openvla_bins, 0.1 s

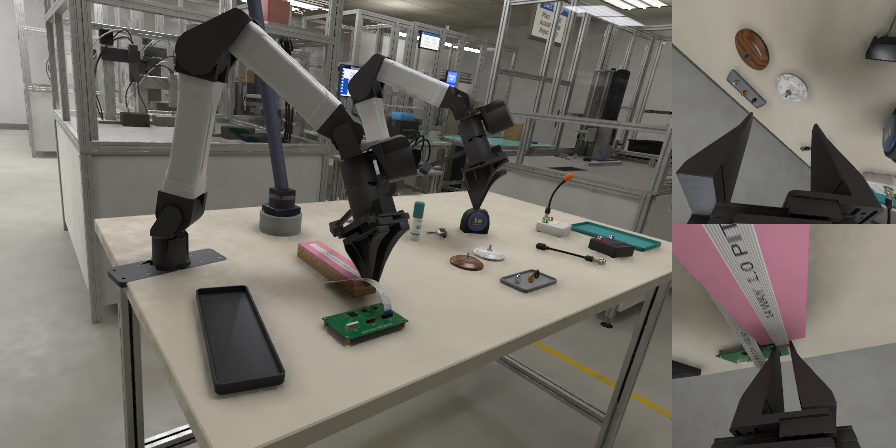R 58 92 725, 24 95 -21, 83 -9 56, 15. L 329 -51 1021, 24 95 -22, 32 14 94, 75. Camera 330, 10 -95 -29

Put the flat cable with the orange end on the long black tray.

128 119 126 128 128 128 47 128 128 128 128 128 128 255
